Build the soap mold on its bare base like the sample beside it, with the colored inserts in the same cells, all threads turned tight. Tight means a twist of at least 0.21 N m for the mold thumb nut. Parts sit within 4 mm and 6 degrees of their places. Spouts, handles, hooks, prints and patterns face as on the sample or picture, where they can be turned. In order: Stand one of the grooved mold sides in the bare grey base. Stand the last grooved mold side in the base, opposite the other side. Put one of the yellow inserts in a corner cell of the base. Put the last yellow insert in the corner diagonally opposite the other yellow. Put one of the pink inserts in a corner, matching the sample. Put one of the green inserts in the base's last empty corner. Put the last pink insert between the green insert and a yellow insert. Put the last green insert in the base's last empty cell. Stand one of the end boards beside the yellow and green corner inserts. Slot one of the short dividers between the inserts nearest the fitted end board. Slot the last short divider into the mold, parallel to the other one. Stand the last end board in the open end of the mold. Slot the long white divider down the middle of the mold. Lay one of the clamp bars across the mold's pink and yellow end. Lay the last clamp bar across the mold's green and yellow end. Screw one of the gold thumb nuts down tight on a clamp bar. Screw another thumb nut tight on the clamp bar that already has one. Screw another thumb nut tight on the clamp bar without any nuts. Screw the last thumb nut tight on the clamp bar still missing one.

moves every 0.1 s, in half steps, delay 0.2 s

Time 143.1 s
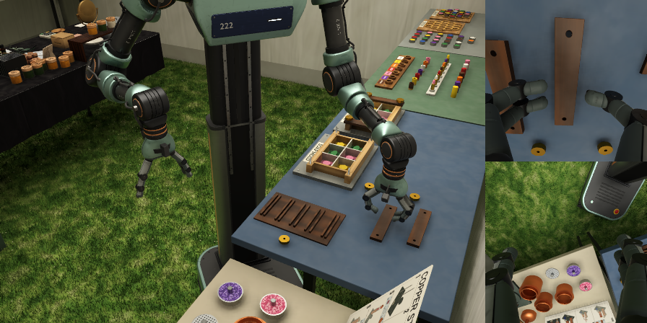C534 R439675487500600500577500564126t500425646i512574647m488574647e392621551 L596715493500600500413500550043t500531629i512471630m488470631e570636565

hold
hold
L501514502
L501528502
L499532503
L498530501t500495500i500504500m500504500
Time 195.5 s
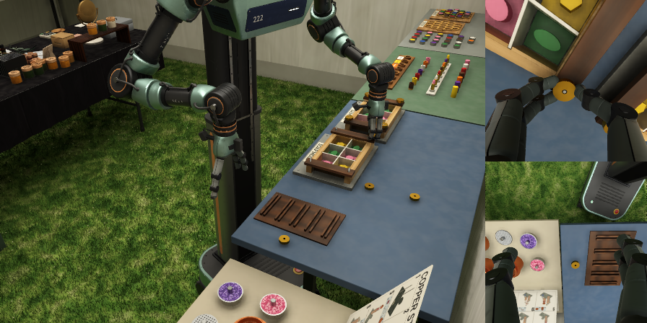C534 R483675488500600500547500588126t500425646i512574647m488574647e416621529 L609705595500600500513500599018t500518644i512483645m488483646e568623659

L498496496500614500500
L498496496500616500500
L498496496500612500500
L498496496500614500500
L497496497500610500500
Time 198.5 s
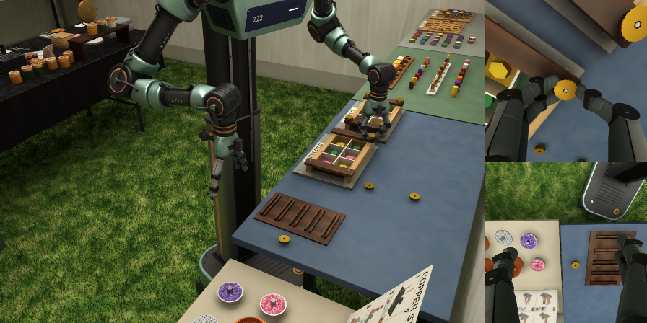C534 R483675488500600500547500588126t500425646i512574647m488574647e416621529 L609705594499600500600501497018t500519644i512483646m488486646e569623658

hold
L500498500499536498500
L500498500499566498500
L500498500500552500500
L500498500500522500500
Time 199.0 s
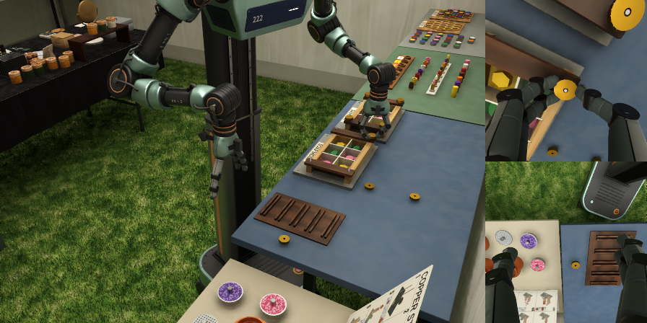C534 R483675488500600500547500588126t500425646i512574647m488574647e416621529 L609705594500600500598500481018t500519644i512483646m488486646e568623658

Li500525489m500521490
hold
Lt500479491i500519492m500516493
L501498502500498500500t500493498i500507498m500506498
L501498502500496500500t500501500i500499500m500499500
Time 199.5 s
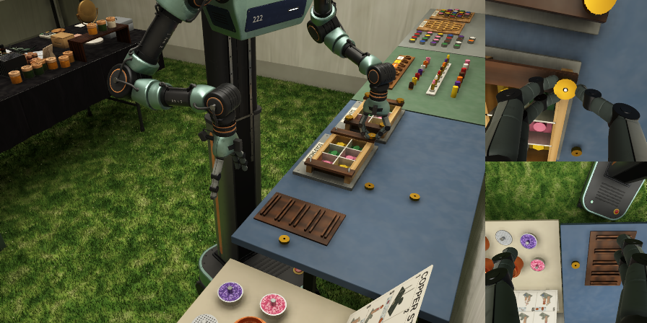C534 R483675488500600500547500588126t500425646i512574647m488574647e416621529 L609705594500600500592500460018t500519644i512483646m488486646e568624658

L501496502500494500500t500502500i500498500m500498500
L501496502500494500500t500503500i500497500m500497500
L501496502t500504500i500497500m500497500
L499494503t500507501i500493500m500490500
L498486501t500505501i500493500m500489500
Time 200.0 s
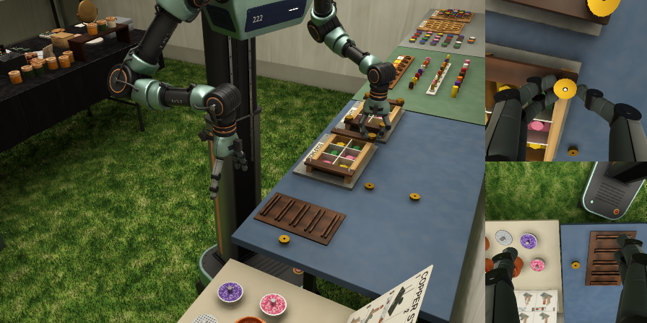C534 R483675488500600500547500588126t500425646i512574647m488574647e416621529 L609705594500600500593500464024t500522644i512479647m488483646e569623658

L497476499500498500500i500495500m500490500
L501470491500492500500m500496500
L505472476500480500500t500501500
L514482444500454500500m500501500
L519492416500428500500
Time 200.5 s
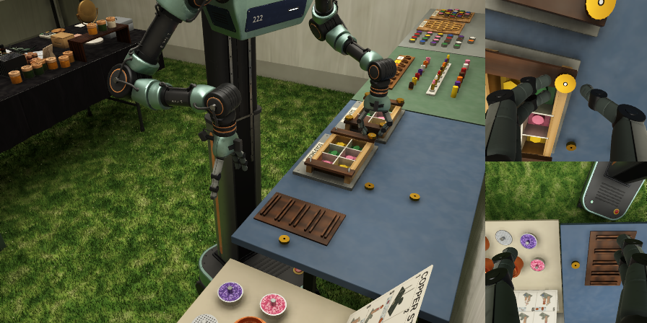C534 R483675488500600500547500588126t500425646i512574647m488574647e416621529 L609700594500600500594500466039t500528645i512472647m488472646e570622660

L523498395500410500500
L523500390502406499500
L524500388500404500500
L524502388500404500500
L525512390500402500500
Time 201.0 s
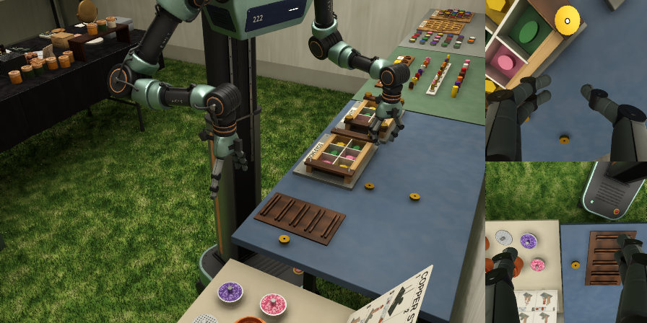C534 R483675488500600500547500588126t500425646i512574647m488574647e416621530 L615698572500600500596500529039t500528645i512472647m488472646e568634636

L524522392499404498500
L525532390499402498500
L523536390499402498500
L522536393500406500500
L520534407500416500500
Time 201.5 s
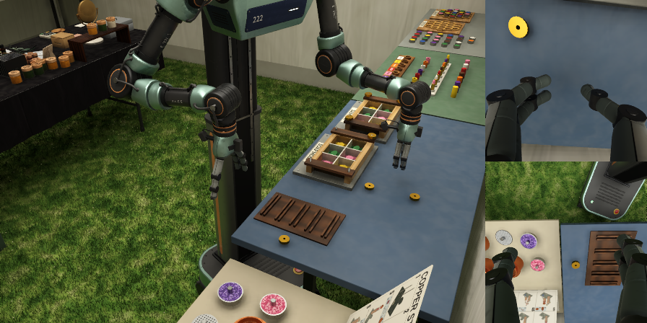C534 R483675487500600500547500588126t500425646i512574647m488574647e416621530 L622703543500600500539500592039t500528645i512472647m488472646e571637603

L514524435499440498500
L508514466499464498500
L502506488
L500500500498496501500
hold
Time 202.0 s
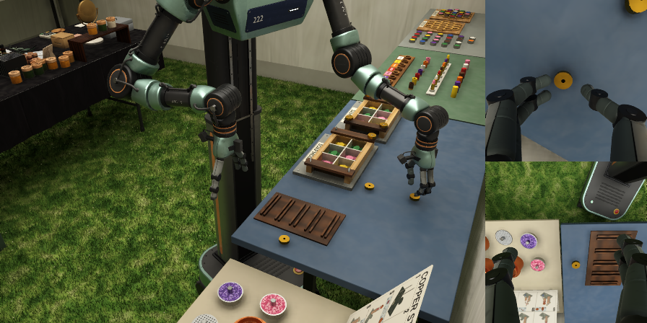C534 R483675487500600501547499588126t500425646i512574647m488574647e415621530 L627711521500600501476499597039t500528645i512472647m488472646e580628581

hold
hold
hold
L500498504
L500498506
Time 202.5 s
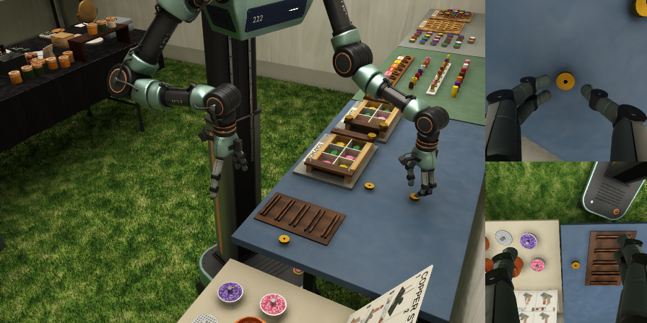C534 R483675487500600500547500588126t500425646i512574647m488574647e415621530 L627711521500600500474500597039t500528645i512472647m488472646e580628580

hold
hold
hold
L501512502
L501526502
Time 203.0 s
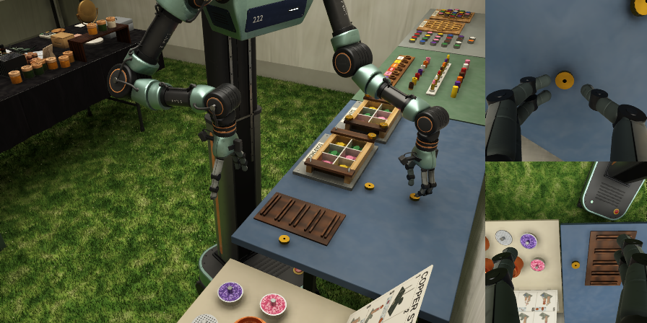C534 R483675488500600500547500588126t500425646i512574647m488574647e415621530 L627711521500600500475500597039t500528645i512472647m488472646e580628581

L500532500
L500528500t500497500i500504500m500504500
L499520503t500489500i500512500m500512500
L499512503t500493499i500506499m500505499
Lt500498500i500502500m500502500
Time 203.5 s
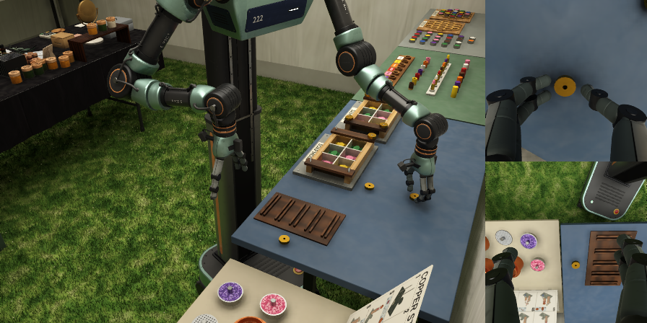C534 R483675487500600500547500588126t500425646i512574647m488574647e415621530 L627717521500600501475499597038t500528645i512473647m488473646e583626578

Lt500499500i500501500m500504500
Lt500489497i500510498m500509498
Lt500477491i500519494m500518494
Lt500474488i500521492m500519492
L499488503t500481492i500516494m500514495
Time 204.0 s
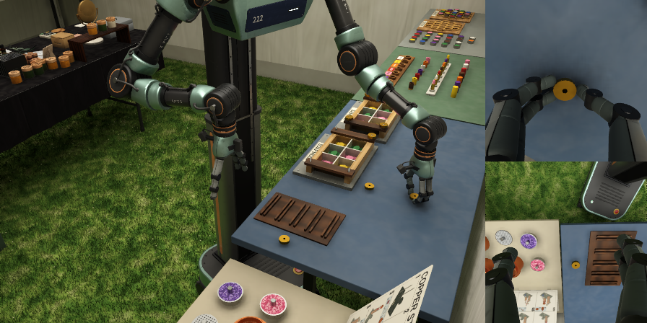C534 R483675487500600500547500588126t500425646i512574647m488574647e415621530 L627719521500600500475500597023t500521645i512480647m488481646e583625578

L497476508499496498500t500483493
L491460519499482498500t500484494i500515495m500513496
L482446536500468500500
L479438543500462500500t500482493i500516494m500514495
L473436555500452500500t500480491i500517493m500515494
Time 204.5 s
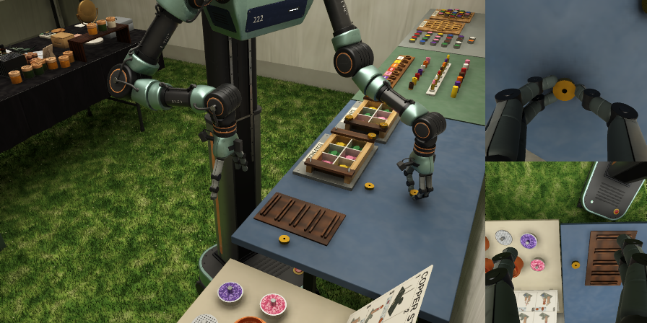C534 R483675487500600501547499588126t500425646i512574647m488574647e415621530 L626715523500600500469500595019t500518644i512481646m488483646e580629582

L468432568500438500500
L462430579500428500500t500481492i500517494
L454440593501414502500i500516494m500514495
L447454607501402502500
L444474615500396500500
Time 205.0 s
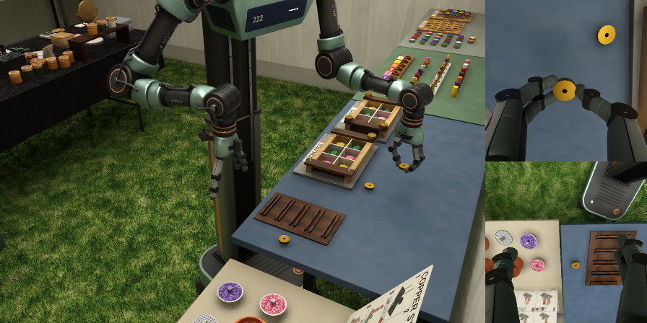C534 R483675487500600500547499588126t500425646i512574647m488574647e415621529 L619698538501600500428501570019t500518645i512482646m488483646e568637600

L442490615500394500500
L445498612501396502500
L446500609501396502500t500482492m500513495
L448500604500400500500
L448500604500402500500
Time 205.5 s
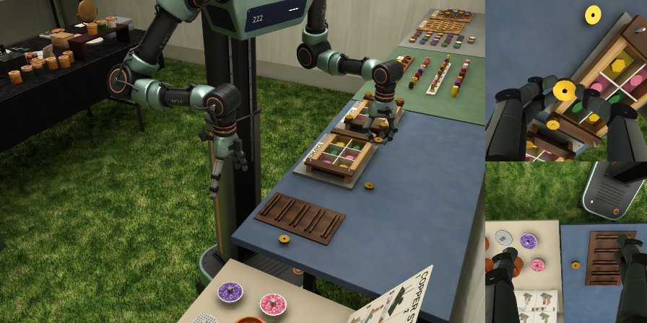C534 R483675488500600500547499588126t500425646i512574647m488574647e416621529 L603692566500600500401500485019t500518645i512481646m488483646e556637630

L448498602500404500500
L450498597500406500500
L451500596501408502500
L453500596501410502500
L458500587500418500500
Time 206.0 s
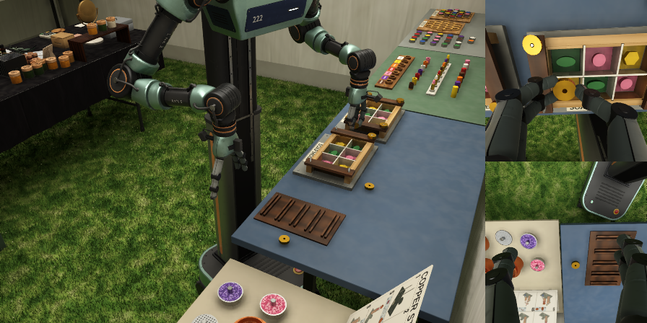C534 R483675488500600500547500588126t500425646i512574647m488574647e416621529 L588691595500600500456500410019t500518645i512481646m488483646e551617667

L470500558500442500500
L483500531500468500500
L494498511500486500500
hold
hold
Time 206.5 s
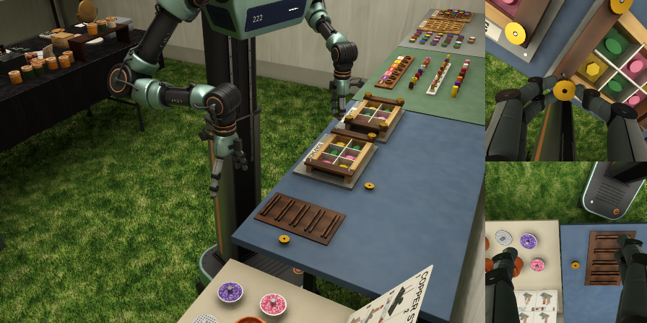C534 R483675488500600500547500588126t500425646i512574647m488574647e416621529 L580692611500600500506500400019t500518645i512481646m488483646e554603680

hold
hold
L500508500500484500500
L500520500500470500500
L500530500500476500500
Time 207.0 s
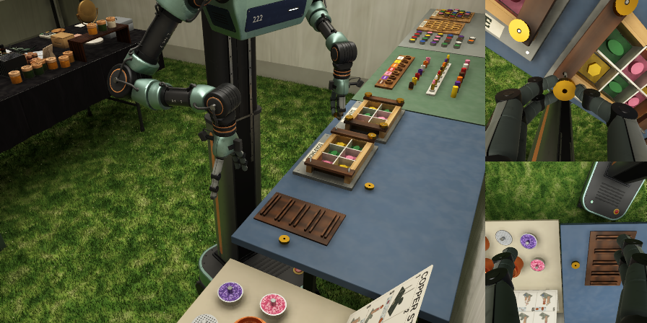C534 R483675488500600500547500588126t500425646i512574647m488574647e416621529 L580692612500600500508500400019t500518645i512481646m488483646e555602680

L500534500
L501532502
L500528500
L500522500
L500518500
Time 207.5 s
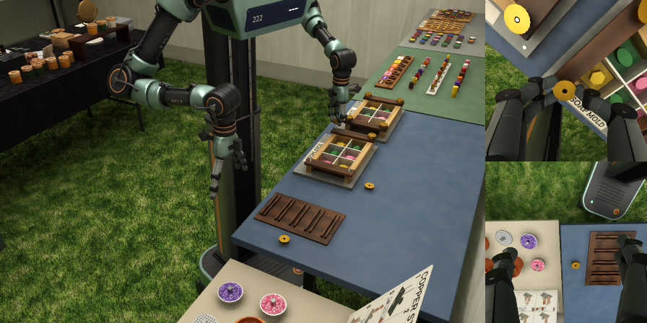C534 R483675488500600500547500588126t500425646i512574647m488574647e416621529 L580699612500600500523500403019t500518645i512481646m488483646e549607676

L501514502
L501510502
L501506502
hold
L501500502
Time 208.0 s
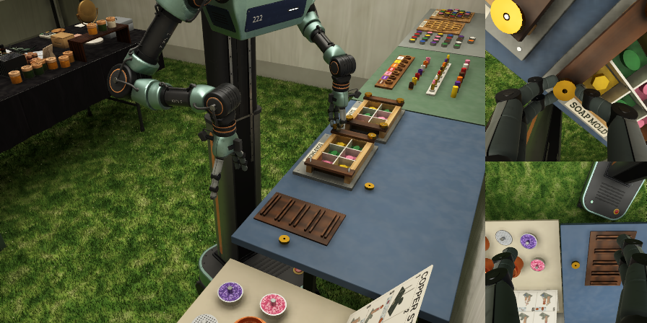C534 R483675488500600500547500588126t500425646i512574647m488574647e416621529 L580704612500600500523500403019t500518645i512482646m488483646e547609674

hold
L501500502500508500500i500514495
L501500502500548500500t500484494i500513496m500511496
L499500503500590500500t500485494i500512496m500510496
L499500503500612500500t500486495m500510497
L499500503500618500500t500487495i500511497m500509497
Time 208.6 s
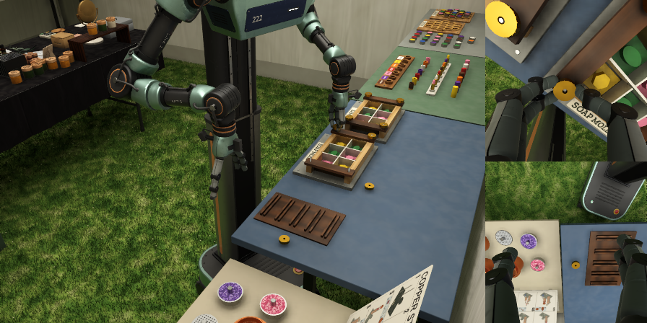C534 R483675488500600500547500588126t500425646i512574647m488574647e416621529 L580704611500600500509500400019t500519645i512482646m488483646e546609674

L499500503500620500500
L499500503500620500500t500487495i500510497m500508497
L501500502500616500500
L501500502500616500500t500488496m500507498
L501500502500616500500
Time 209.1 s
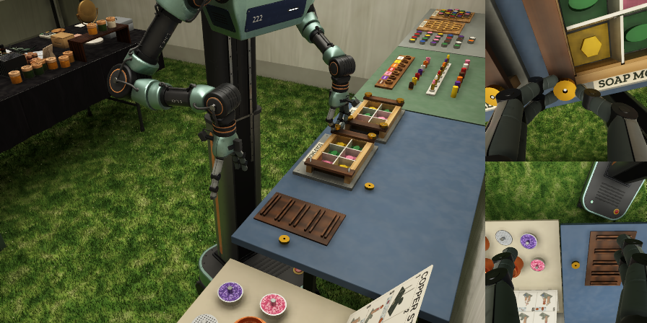C534 R483675488500600500547500588126t500425646i512574647m488574647e416621529 L580704612500600500419500442020t500519645i512482646m488483646e546609674

L502500504500618500500i500509497
L502500504500618500500t500489496
L501502502500620500500
L501502502500618500500m500506498
L501500502500616500500
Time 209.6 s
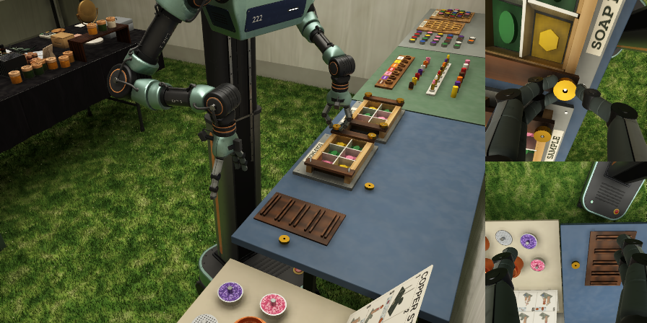C534 R483675488500600500547500588126t500425646i512574647m488574647e416621529 L580704612500600500409500542020t500519645i512482646m488483646e546609674

L503500501500618500500
L503500501500616500500
L503500501500618500500
L503502501500618500500
L503502501500618500500
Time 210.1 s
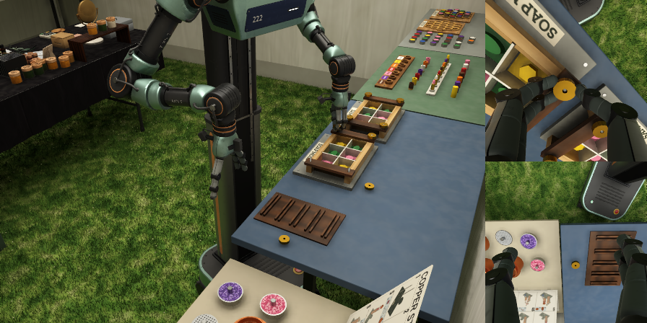C534 R483675488500600500547500588126t500425646i512574647m488574647e416621529 L580704612500600500492500600020t500519645i512481646m488483646e547609674

L502500499500618500500
L502500499502616499500m500508498
L500500500500618500500
L500500500500620500500
L500502500500620500500
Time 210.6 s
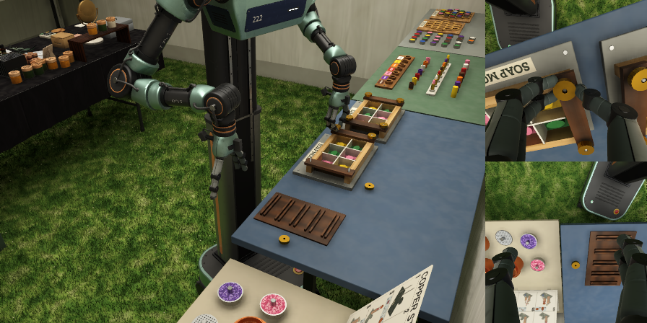C534 R483675488500600500547500588126t500425646i512574647m488574647e416621529 L580704612500600500583500556020t500519645i512481646m488482646e547609674

L500502500500618500500t500491497i500508498m500506498
L500502500500616500500t500496499i500503499m500503499
L500502500500614500500t500501500i500499500m500499500
L500502500500584500500t500502500i500498500m500498500
L501502502500538500500t500503500i500497500m500497500
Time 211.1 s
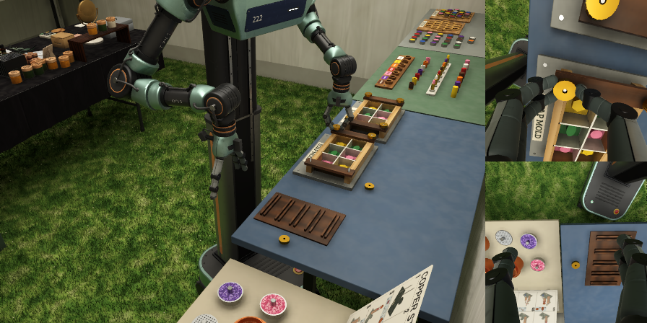C534 R483675488500600500547500588126t500425646i512574647m488574647e416621529 L580704612500600500589500454020t500519645i512481647m488482646e547610674

Lt500503500i500496500m500496500
Lt500503500
L500498500t500501500
Lt500501500m500498500
L499498498
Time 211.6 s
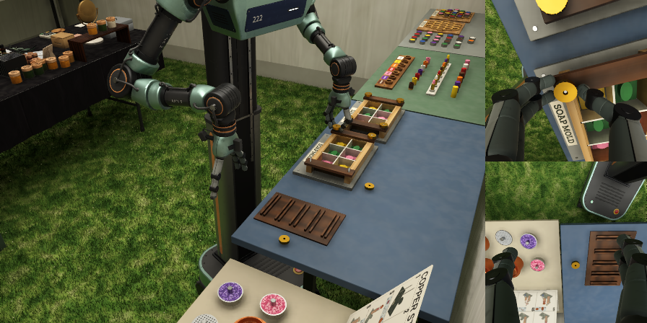C534 R483675488500600500547500588126t500425646i512574647m488574647e416621529 L580705612500600500566501425029t500524645i512477647m488478647e547610673

L499498498t500501500
hold
hold
L500500500500454500500
L500500500500408500500
L501498502500388500500
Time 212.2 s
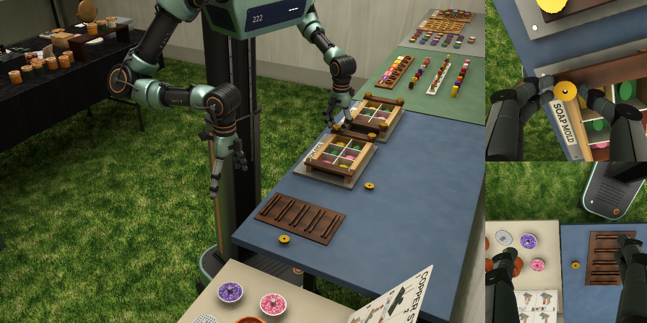C534 R483675488500600500547500588126t500425646i512574647m488574647e416621529 L580704612500600500569501427031t500525645i512476647m488476647e546610673

L501498502500386500500
L501500502500384500500
L501500502500380500500
L501500502500384500500
L499498503500384500500
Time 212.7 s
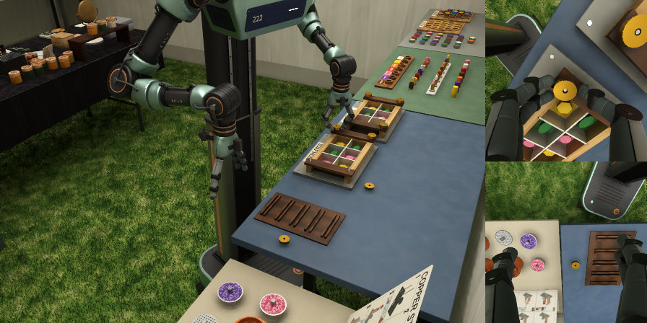C534 R483675488500600500547500588126t500425646i512574647m488574647e416621529 L580704612500600500598500521031t500525645i512476647m488476647e547609674

L499498503500384500500
L498498501500386500500
L500500500500382500500
L499500498500384500500
L499500498500382500500
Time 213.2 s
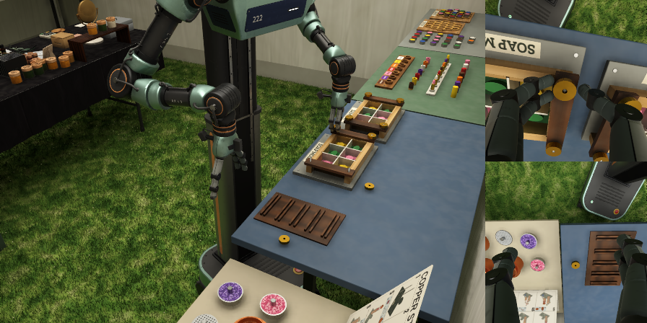C534 R483675488500600500547500588126t500425646i512574647m488574647e416621529 L580704612500600500531500595031t500525645i512476647m488476647e547609674

L497500499500384500500
L498500501500382500500
L498498501500384500500
L500498500500382500500
L499500498500382500500
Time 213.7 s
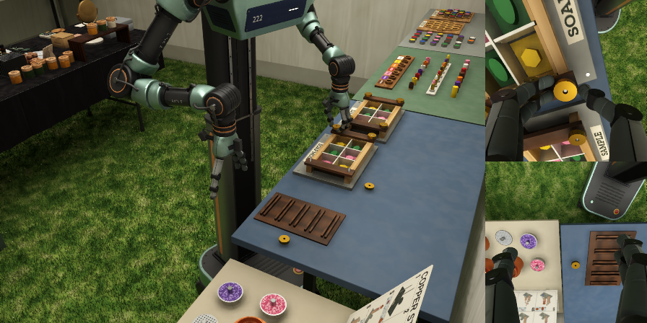C534 R483675488500600500547500588126t500425646i512574647m488574647e416621529 L580704612500600500432500574031t500525645i512476647m488476647e546609674

L499500498500384500500
L499500498500386500500
L501498497500384500500
L502498499500384500500
L502498499500384500500
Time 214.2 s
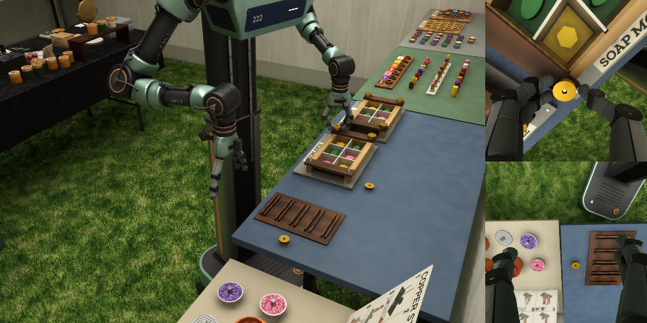C534 R483675488500600500547500588126t500425646i512574647m488574647e416621529 L579704612500600500403500477031t500525645i512476647m488476647e545610673

L502500499500382500500
L502500499500384500500t500498500i500503500m500503500
L502500499500382500500t500495500i500505500m500505500
L502500499500386500500i500505500m500505500
L502500499500416500500t500495500i500505500m500505500
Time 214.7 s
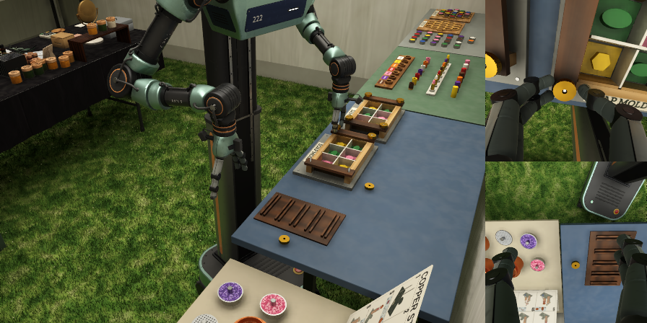C534 R483675488500600500547500588126t500425646i512574647m488574647e416621529 L580704611500600500472500404030t500524645i512477647m488477647e546610673

L500498500500456500500t500497499i500502499m500503499
L500498500500518500500t500492496i500507497m500507497
L497500499500574500500t500490496i500508497m500508497
L497500499500606500500t500490496i500509497m500508497
L498498501500618500500t500489496i500510497m500509497
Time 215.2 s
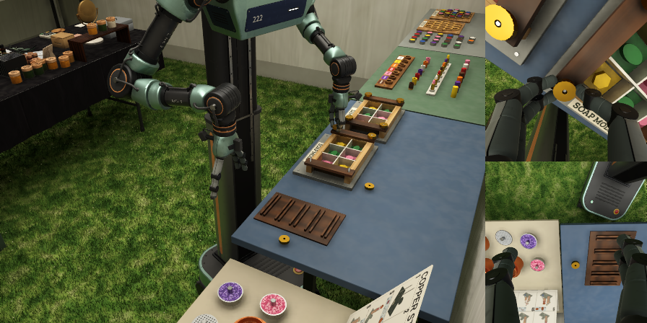C534 R483675488500600500547500588126t500425646i512574647m488574647e416621529 L580705611500600500507500400021t500519645i512481646m488481646e546610673

L498498501500620500500t500488496i500511497m500510497
L498498501500616500500
L498498501500618500500i500510497
L501498502500618500500m500509497
L501498502500620500500t500489496i500509497
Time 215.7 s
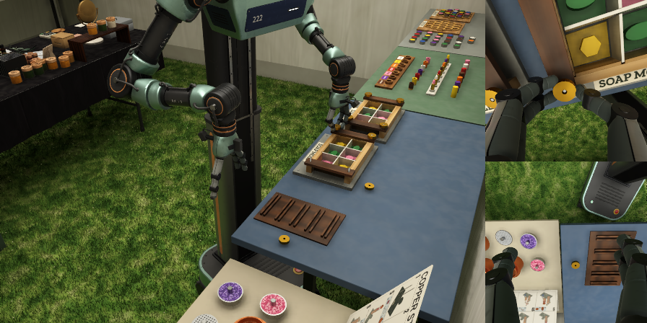C534 R483675488500600500547500588126t500425646i512574647m488574647e416621529 L579705611500600501412500453020t500519645i512482646m488482646e545610673

L501498502500620500500t500490496m500508497
L501498502500618500500i500508498m500507498
L503498501500618500500t500490497
L503498501500620500500
L503500501500616500500t500489496
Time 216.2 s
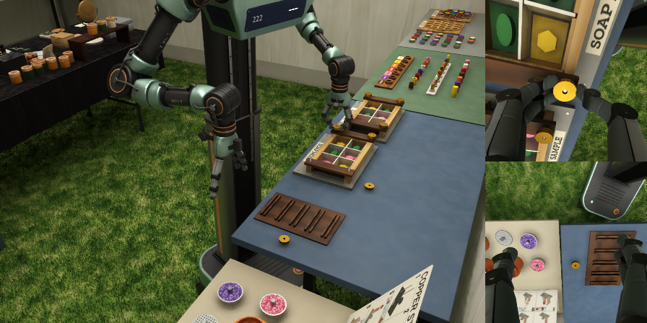C534 R483675488500600500547500588126t500425646i512574647m488574647e416621529 L579705612501600500411500546020t500519645i512482646m488482646e545610673

L503500501500618500500t500487495i500509497m500508497
L503498501500618500500m500509497
L504498498500616500500
L504500498500620500500t500490497i500507498m500507498
L504500498500618500500t500491497m500506498
